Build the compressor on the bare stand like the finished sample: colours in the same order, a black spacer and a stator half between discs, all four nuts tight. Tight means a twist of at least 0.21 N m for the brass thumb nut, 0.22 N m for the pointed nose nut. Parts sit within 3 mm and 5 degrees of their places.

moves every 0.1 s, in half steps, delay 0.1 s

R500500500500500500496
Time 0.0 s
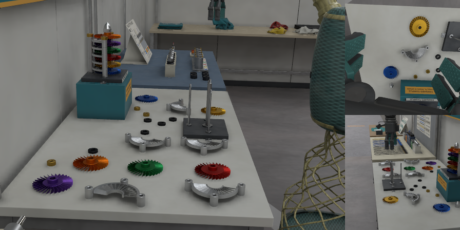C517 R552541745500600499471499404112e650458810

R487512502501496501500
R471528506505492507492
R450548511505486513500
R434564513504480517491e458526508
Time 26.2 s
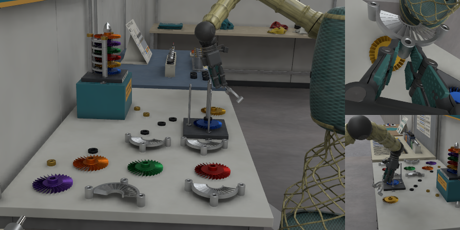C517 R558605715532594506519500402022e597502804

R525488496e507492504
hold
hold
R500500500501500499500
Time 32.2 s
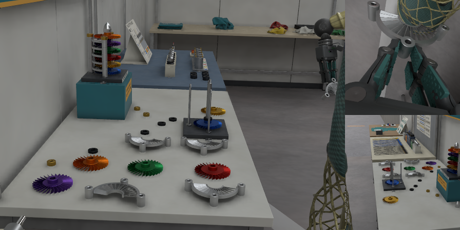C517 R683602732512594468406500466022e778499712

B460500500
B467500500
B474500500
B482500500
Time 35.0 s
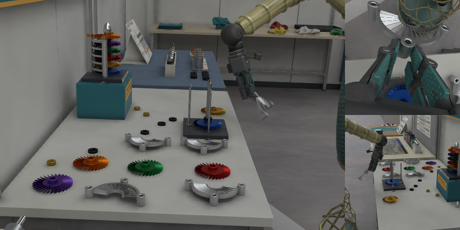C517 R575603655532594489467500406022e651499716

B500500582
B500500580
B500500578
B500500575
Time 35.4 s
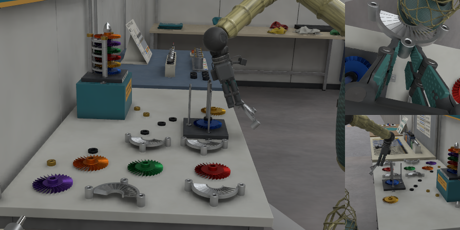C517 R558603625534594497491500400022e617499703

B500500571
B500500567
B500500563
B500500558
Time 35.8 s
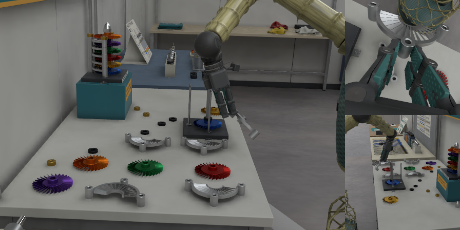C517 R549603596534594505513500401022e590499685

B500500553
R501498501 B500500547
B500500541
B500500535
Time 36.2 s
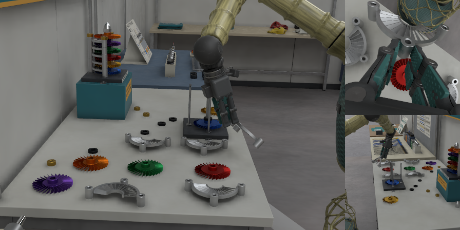C517 R547603574533594510529500404022e573499668

B500500529
R499500501 B500500523
B500500516
R500500503 B500500510
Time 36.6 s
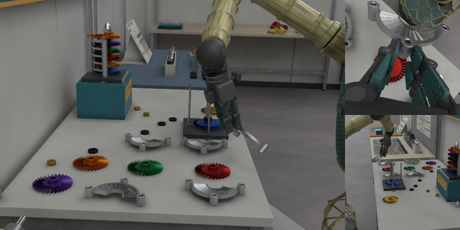C517 R547603562532594513538500407022e564499657

hold
R501498501
hold
hold
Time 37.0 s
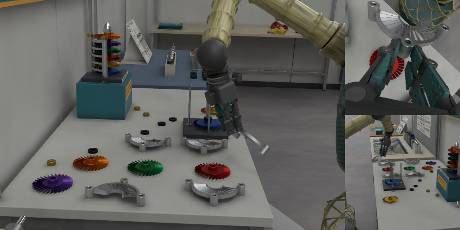C517 R547603559532594513539500408022e563499655

R499472504
R495446514500502500500
R486432539500506500500e528476547
R478438566500508500500e533484568
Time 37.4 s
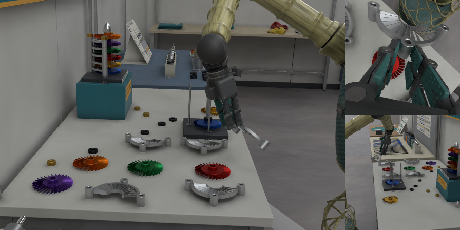C517 R547597561531594513539500408022e565496658

R468456592501510499500e535490580
R465474604501512499500e535498583
R465484604501514499500e534504582
R464486602501512499500e535506578
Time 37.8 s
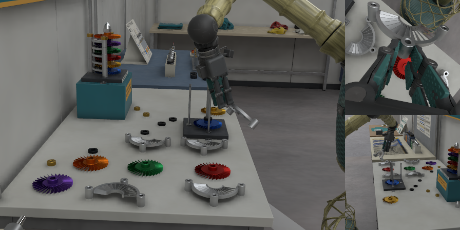C517 R542588576532594511533500405022e573494674

R465484604500512500500e538508575
R465484604503514500500e539508570
R467484605503514500500e537510566
R465486604501512499500e539512565
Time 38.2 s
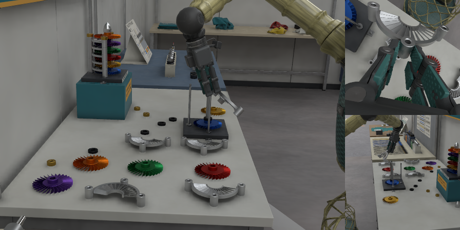C517 R534584599533594507523499403022e581496691

R465486604500512500500e538512559
R466486606503512500500e537514555
R467484605503512500500e535514551
R465486604503512500500e535512545
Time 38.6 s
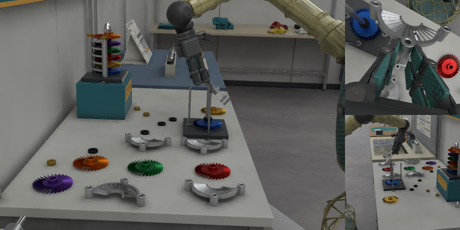C517 R526581625534594503512499401022e590499705

R465486604501512501500e532514542
R467488605500512500500e529516540
R468496603501512499500e523518534
R472512593503510500500e517522529
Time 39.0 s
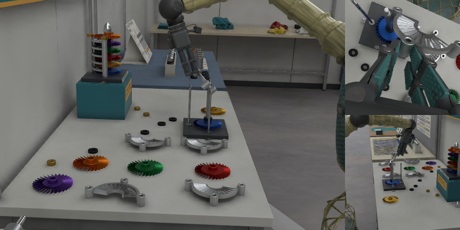C517 R520578645534594500503499400020e597503715

R482532559504506501500
R493540523
R499524501501500501500
R500508497
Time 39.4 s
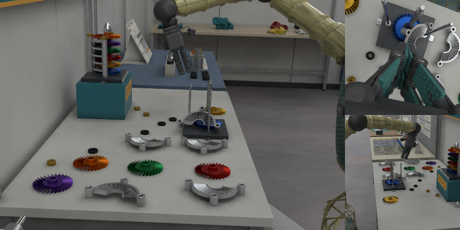C517 R515584663535594498497500400000e599507719

hold
hold
R501500496500512503510
R501500493502528507500
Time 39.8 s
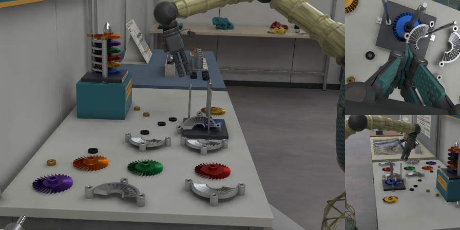C517 R515585663534594498497500400000e599507719

R501500490503540508500
R502502486503548511515e525494514
R502502486503554511500e528494517
R504502487503556511520e528490514
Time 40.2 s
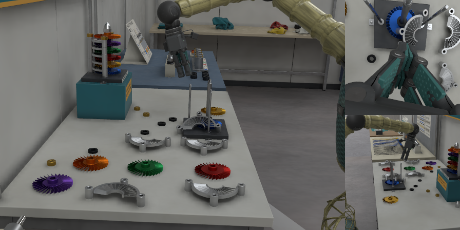C517 R515585660527596492469501405000e603505721

R502500486506554511500e526482507
R501502484506552511507e523478502
R501502482508554510500e520474496
R503502484510554509506e517472491
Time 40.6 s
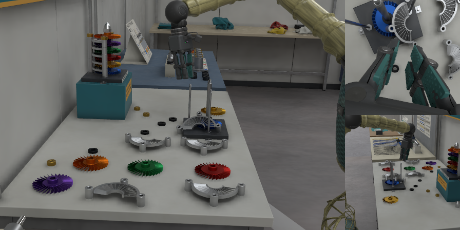C517 R515586657515598487434500425026e608502723

R501502484510554509500e513468485
R502502483510554507506e509462478
R501500482512554505500e503458470
R499502483512554505506e500456465
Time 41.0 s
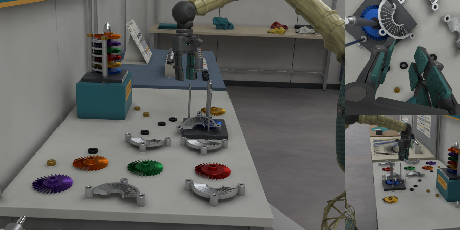C517 R516587654505599491409500458038e611495719

R501504482511554502500e495456458
R499502483511554502506e492454449
R499502483513554501500e487454445
R499500483514554499506e484456440
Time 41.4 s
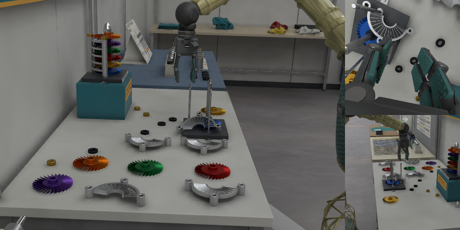C517 R515587650500600499400500498049e610485710

R498502482513552498500e480460436
R498506482511554497506e478464435
R499510483511554497500e474470436
R498520485513554495505
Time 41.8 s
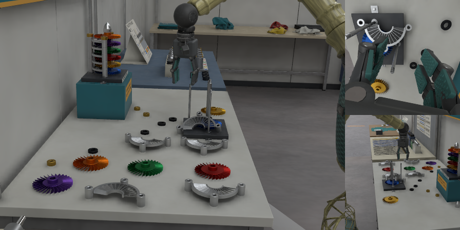C517 R515588647503600506406500533058e605476697

R498542487511550494500e461476416
R501566490508542494500e455476397
R503580494503526497500e457480393
R504584501501510499500e458488397
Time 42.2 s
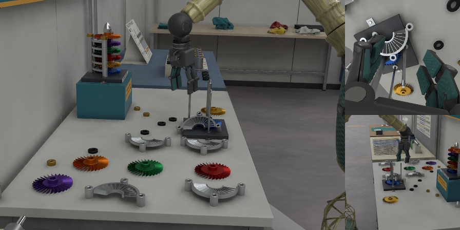C517 R515597644512599512428500569066e597471678

R506584505e457498402
R504582504e457506407
R504570504e461510424
R503552503500500503500e472510445
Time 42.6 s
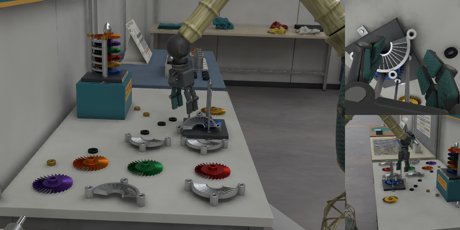C517 R516616644514598512431501572066e587471657

R503528503e486506471
hold
hold
hold
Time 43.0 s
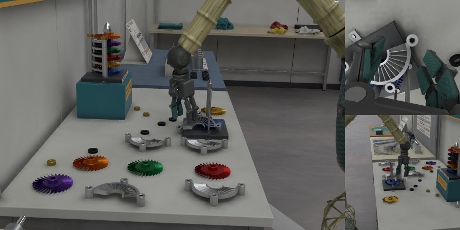C517 R516624645513598512431500572066e583472650

hold
hold
R503512500e493504480
R506524500e486506465
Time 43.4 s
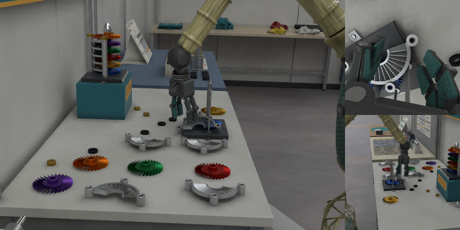C517 R516624645512599512431500572066e583472650

R507530501e483512474
R504530501
R506530505
R504524504
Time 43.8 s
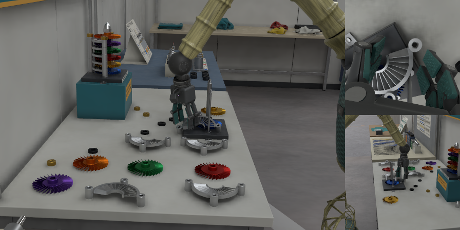C517 R517630645513598512431500572066e580475645

R503514500
hold
hold
R500498500500500500460
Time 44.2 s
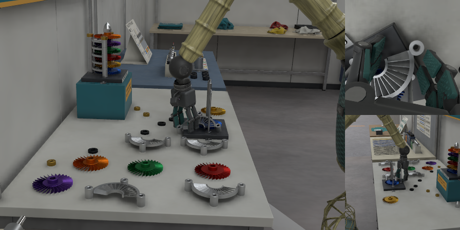C517 R518633645513598512431500572066e578476644

R500498500500500500460
R500500500500500500460
R500502500500500500490
R500502500500500500490
R500502500500498500490
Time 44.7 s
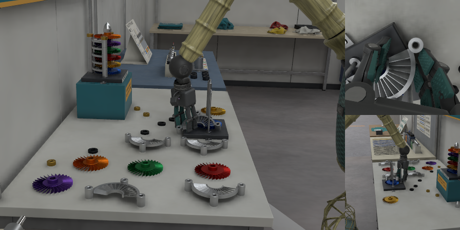C517 R518633645512599512431500572049e578476644

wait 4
R500494497
R500484494
R500476494
R500472494e513486504
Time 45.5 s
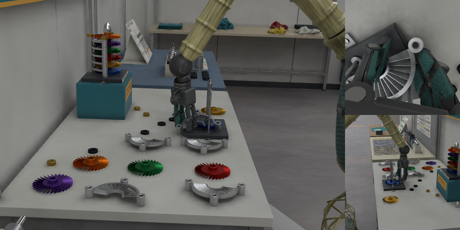C517 R518632645512599512430500572049e579475644

R500470497e514486505
R500472500e514486502
Re509492502
R501494499501502499500
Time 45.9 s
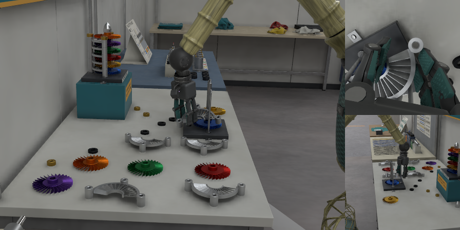C517 R518626644512599512430500572049e582472645

hold
hold
R500472500
R500446500
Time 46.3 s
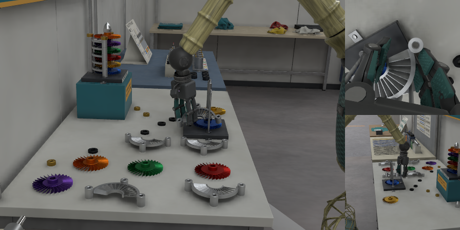C517 R518625644513598512431500572049e582472644

R501428499e542466514
R501426499
R500424500
R499422499
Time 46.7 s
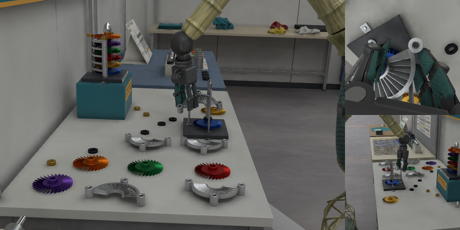C517 R518611644512598512431500572049e591465646

R500420497e543468509
R500422500e542472514
R499424501
R500424503499498499500
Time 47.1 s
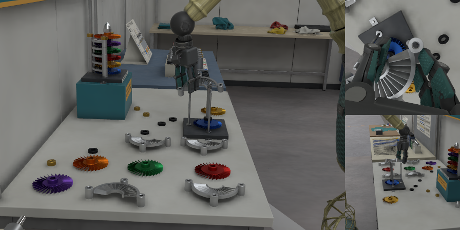C517 R518592644512598512431500572049e600458647

R501424514497490500500e544478526
R503430532496482502500e546484550
R503452559492468500500e541496580
R502478578489456501500e533510606
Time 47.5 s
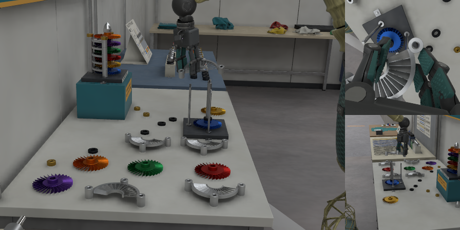C517 R518577649510599511424501565049e610453653

R501498585487452499500e528524618
R503502586487452499500e526532618
R504502585489452498500e525538612
R503502583489452498500e524544605
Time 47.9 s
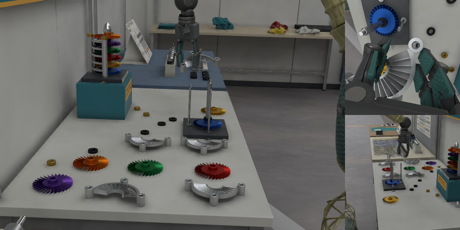C517 R519576668507600504406506533049e617457677

R500504584487452496500e520550600
R503504583488452495500e516552593
R503508583490450493500e510554582
R502514578491450492500e502556569
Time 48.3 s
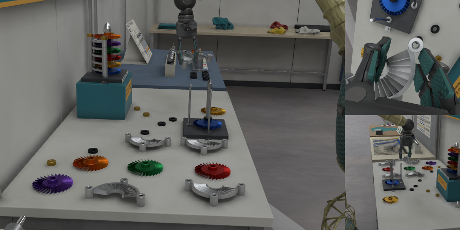C517 R519577687510600497401509495049e622468700

R499526569491450492500
R497540562492450490500
R498562550492450490500
R499582537494452489500e463560534
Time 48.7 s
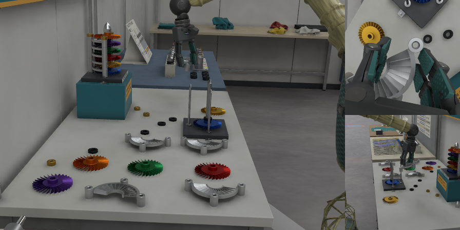C517 R519582701516599495408513462049e621480713

R501600520495458490500e457560526
R499608507497462492500e451556515
R499608499497464492500
R498606496497468492500
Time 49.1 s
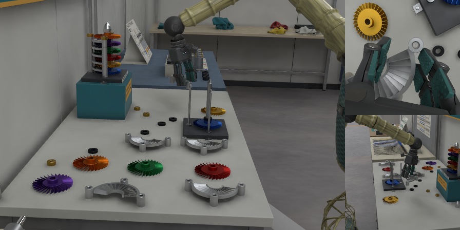C517 R519606706526597498429517431049e612493719

R498602496498474496500e453548501
R500590497499480499500e465544503
R501570499500490500500e475534501
R501550499
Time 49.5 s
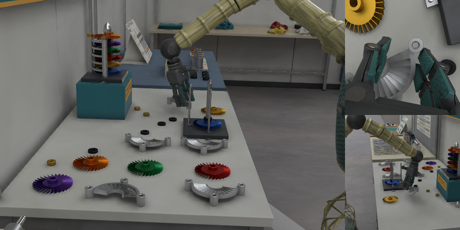C517 R519628706530595501444519420049e601504719

R501530496
R501518496
R500508497500500500500
R500502500
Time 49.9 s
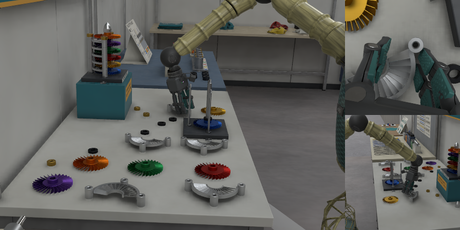C517 R519634706530595501444519420049e598508719

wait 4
R500498497
hold
hold
hold
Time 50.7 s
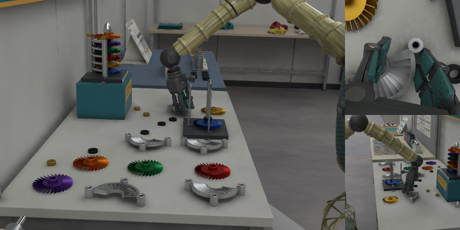C517 R519635706530595501444519420049e597508719

R501498499500500500517
R501500499
hold
hold
hold
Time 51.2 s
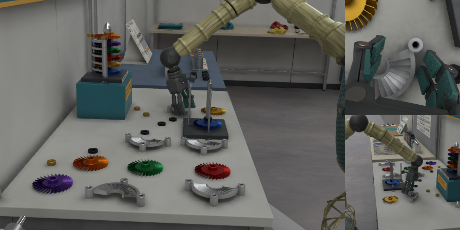C517 R519635706530595501444519419066e597508719

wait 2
R491478495
R480456492500498500497
R471446496499492501500e503488494
R469452502496484502493e501498501
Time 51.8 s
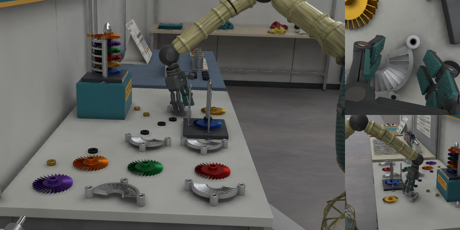C517 R517630705530595501444518419065e597506717

R468474511492472500500
R464494516489464498494
R465504517489460498500
R464506516489458498495
